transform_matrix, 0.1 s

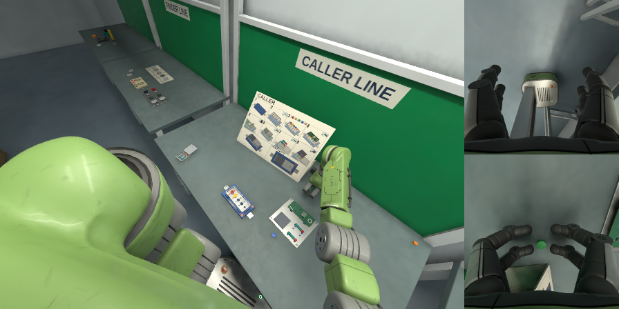R 605 -100 12, -2 -5 -100, -94 35 0, 26, tips 18 -21 130, 18 21 130, -18 21 130, -18 -21 130. L 62 597 95, 0 0 -100, 99 -11 0, 126, tips 18 74 147, 18 -74 147, -18 -74 147, -18 74 147. Base. Camera 97 42 742, 53 32 -78, 52 -85 0
right matrix: -0.347 -0.938 -0.017 0.605 -0.936 0.348 -0.046 -0.100 0.049 0.000 -0.999 0.012; gripper: 0.026; thumb: 0.018 -0.021 0.130; index: 0.018 0.021 0.130; middle: -0.018 0.021 0.130; ring: -0.018 -0.021 0.130
left matrix: 0.105 0.994 -0.002 0.062 0.994 -0.105 -0.003 0.597 -0.003 -0.002 -1.000 0.095; gripper: 0.126; thumb: 0.018 0.074 0.147; index: 0.018 -0.074 0.147; middle: -0.018 -0.074 0.147; ring: -0.018 0.074 0.147
base: 0.000 0.000 0.000

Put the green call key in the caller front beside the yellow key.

right matrix: -0.348 -0.938 -0.015 0.605 -0.936 0.348 -0.045 -0.100 0.047 -0.002 -0.999 0.007
left matrix: 0.105 0.994 0.000 0.061 0.994 -0.105 -0.002 0.597 -0.002 0.000 -1.000 0.095
